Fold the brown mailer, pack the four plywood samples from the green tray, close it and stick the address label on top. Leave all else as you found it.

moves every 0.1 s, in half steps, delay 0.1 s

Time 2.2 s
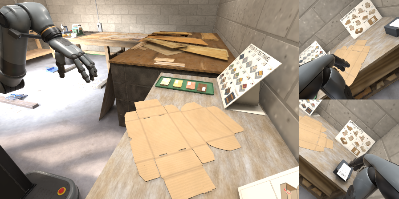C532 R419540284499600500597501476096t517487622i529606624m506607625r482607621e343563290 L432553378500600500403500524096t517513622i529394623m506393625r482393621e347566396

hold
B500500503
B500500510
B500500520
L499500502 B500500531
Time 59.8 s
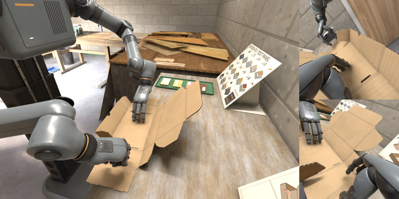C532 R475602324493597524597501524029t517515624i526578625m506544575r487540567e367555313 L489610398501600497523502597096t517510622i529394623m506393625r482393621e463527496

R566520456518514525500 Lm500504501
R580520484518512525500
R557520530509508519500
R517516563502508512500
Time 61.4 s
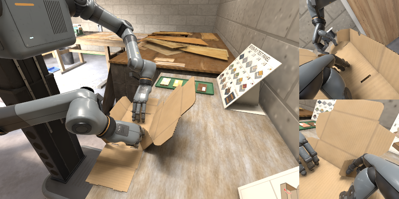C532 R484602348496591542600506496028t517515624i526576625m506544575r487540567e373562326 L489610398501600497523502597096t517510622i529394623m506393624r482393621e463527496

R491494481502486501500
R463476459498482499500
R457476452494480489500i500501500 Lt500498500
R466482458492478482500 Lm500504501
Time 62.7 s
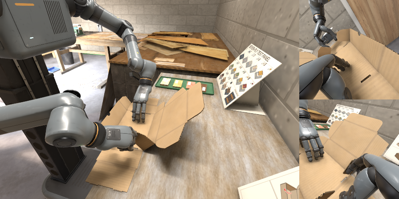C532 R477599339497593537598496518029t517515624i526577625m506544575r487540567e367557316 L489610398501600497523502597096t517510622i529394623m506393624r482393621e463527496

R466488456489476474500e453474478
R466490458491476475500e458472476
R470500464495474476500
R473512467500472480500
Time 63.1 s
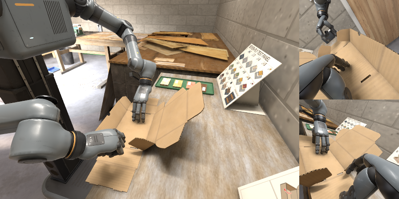C532 R470596329510595531591479537029t517515624i526577625m506544575r487540567e357552311 L489610398501600497523502597096t517510622i529394623m506393624r482393621e463527496

R473516467501472481500
R474516468502474479500
R474516468501474481500
R474516468501472481500
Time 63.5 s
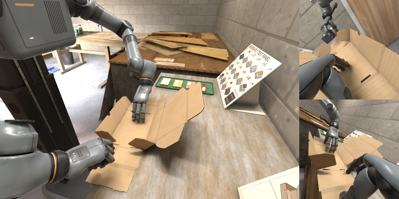C532 R464599322518592534577465554029t517515624i526577625m506544575r487540567e353548308 L489610398501600497524502597096t517510622i529394623m506393624r482393621e463527496

R474516468502472479500
R474516468502474479500
R474516468501474481500
R475520470501474481500
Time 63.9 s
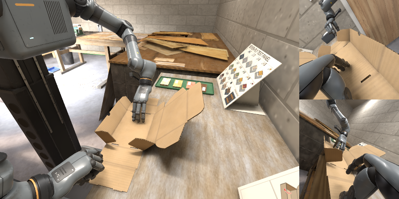C532 R458602315525588539558454567029t517515624i526577625m506544575r487540567e355548307 L489610398501600497524502597096t517510622i529394623m506393624r482393621e463527496

R484542480512484481500
R496562498520494484500
R510544534515500491500
R517510559
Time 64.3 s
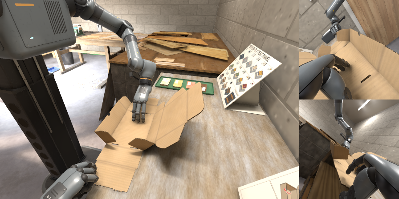C532 R455611314533580550544440567029t517515624i526577625m506544575r487540567e361552309 L489610398501600497524502597096t517510622i529394623m506393624r482393621e463527496

R511472546 Lm500504502
R503442523
R506420518494500504500
R509410530491500507500t500501500e465470479
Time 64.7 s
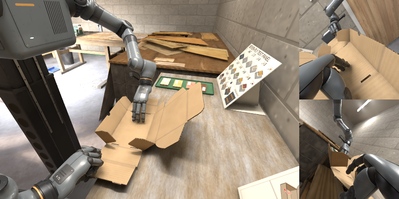C532 R457603322533580550544440567030t517514624i526577625m506544575r487540567e358552312 L489610398501600497524502597096t517510622i529394623m506393625r482393621e463527496

R513410547488500508500
R517416563487500510500
R521428576
R521440585t500502500
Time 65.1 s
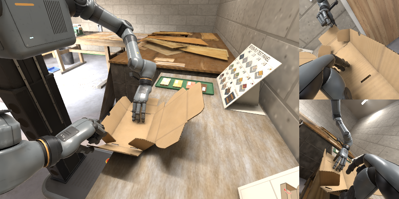C532 R460584333527587542548450572030t517514624i526577625m506544575r487540567e352546307 L489610398501600497523503597096t517510622i529394623m506393625r482393621e463527496

R523458592500500500500
R524476592
R523494585 Lm500504501
R519512573t501503500 Lt500498501
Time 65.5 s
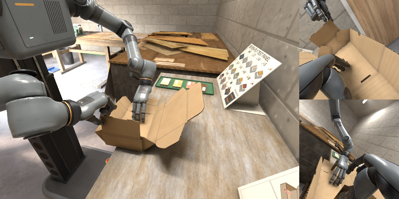C532 R464576353527587541548451573030t516514624i526577625m506544575r487540567e354547307 L489610398501600497523503597096t517510622i529394623m506393625r482393621e463527496

R517528559
R513534542
R503514503
R492492462
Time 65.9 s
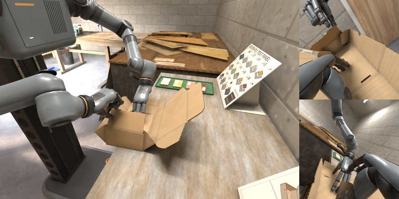C532 R467581364527587542548450572027t517517624i526577625m506544575r487540567e358551310 L489610398501600497523503597096t517510622i529394623m506393625r482393621e463527496

R488480445t500499500
R489480439
R485490422t500499500
R482500404 Lt501498500m500503501
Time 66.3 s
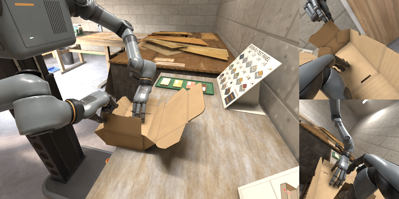C532 R464577352528587542548450572028t517516624i526577625m506544575r487540567e355547307 L489610398501600497523503597096t517510622i529394623m506393625r482393621e463527496

R478508396t500499500 Lt501498500
R482504404 L498510506504498502500t501497500
R489470439 L502472501504488502500t501497501
R497440477 L506434496504480502500
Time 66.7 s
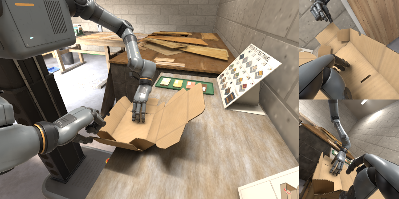C532 R459577331528587542548450572029t517515624i526577625m506544575r487540567e351543305 L489609398500600498522502598096t518508622i529394623m506394625r482393621e463527496

R499452497 L506442496502486501500t499503501m500499500
L500480500500494500500t499504500m500497499
Lt499504499
Lt500503499
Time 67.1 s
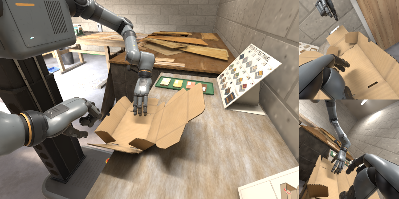C532 R459568330527587542548450572029t517515624i526577625m506544575r487540567e350541302 L489600398500600499513501599096t517511622i529394623m506394625r482393621e462523499

hold
L497500501
R497498503
hold
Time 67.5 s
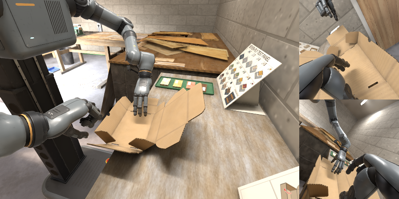C532 R459569330527587542548450572029t517515624i526577625m506544575r487540567e350541302 L489600398500600499513501599096t517513622i529394623m506393625r482393621e462523499

hold
hold
Lm500501500
Lm500515500r501508501
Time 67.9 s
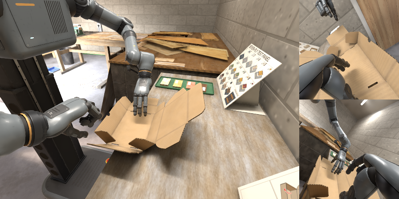C532 R459568330527587542548450572029t517515624i526577625m506544575r487540567e350541303 L489600398500600499513501599096t517513622i529394623m506393625r482393621e462523499

L500500500i500501500m500547486r503537497
Lm500556466r505563472
Lm500545454r504556452
Lm500520463r502531453
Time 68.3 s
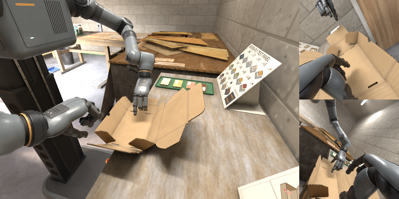C532 R459568330527587542548450572029t517515624i526577625m506544575r487540567e350541303 L489600398500600499513501599081t517513622i529395624m506436612r485430617e462523499

hold
hold
Lr500500495
Lr500499496
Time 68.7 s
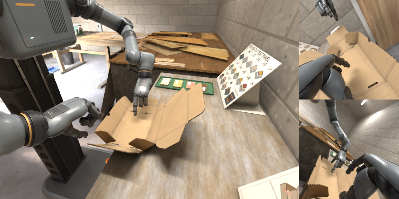C532 R459568330527587542548450572029t517515624i526577625m506544575r487540567e350541303 L490600398500600499513501599071t517513622i529395623m506456576r487461571e462523499

hold
R501500503t500498500i500502500 L500498500t500493502i500505502
R519502523495500502500t500493500i501507500 L500484500t500486502i499512502
R540504549491502507500t500487500i501513500 L500466500t499482502i498516502
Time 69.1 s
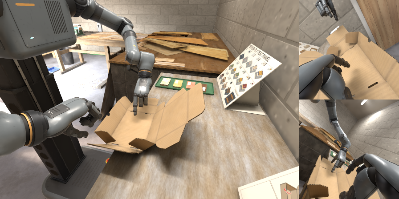C532 R459569331527587541548451572030t517514624i526578625m506544575r487540567e350541303 L489600398500600499513501599067t517510622i529397624m506456576r487459567e462523499

R552504563488504508500t500483500i501517500 L498456506496488498500i499512500
R553504565486502507500t501484500i502518500 L494456510493474497500t499489500i499508499
R553504565486502507500t500483498i501513500 L482464516489466495500t500489500i499509500
R551504565486504507500i501509499 L473472523489466495500t500494500i499511500
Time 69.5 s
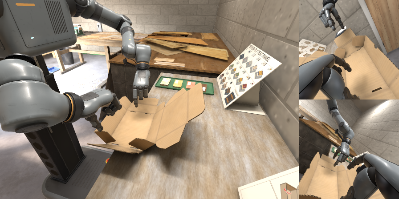C532 R471570344522592533552461576059t517496624i528599625m506544575r487540567e361542298 L489590399503600495500505600042t516493624i527413625m506456575r487459567e459520504

R553504565486504507500 L468480530489466495500t501496500i500505500
R554504563487504510500i500502499 L465488531487464495500t500498500i499504500
R541518547485504511500 L464492530487464495500t500499500
R523536529483502510500 L463494532489466495500t500499500i500502500
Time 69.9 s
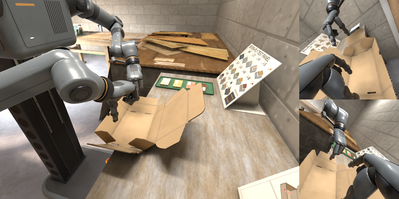C532 R482572357515596523556473578070t517487622i529604624m506544575r487540567e378545297 L481586405508599488474514596032t517487624i526421625m506456575r487459567e444521514

R512546518483500510500 L463494532489466495500i500503500m500500499
R513546516482500512500 L464496530490464494500t500495499i499507499m500500498r500500498
R513548516482500512500 L464498530490464494500t500499500i500500499m500500499r500501500
R513548516482500512500 L465498533489464495500i500498500
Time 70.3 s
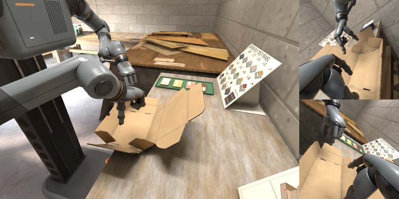C532 R485582361506599509558489581069t517487622i529601625m506544575r487540567e389547299 L474585411516597482451523584027t517484624i526426625m506456574r487459566e421528520

R509562510488500508500 L467504534489464495500m500500501r500500501
R503578503495500502500e499520523 L467512532490464494500
R500588500 L475528524490464494500
R498588499 L486542512492466494500
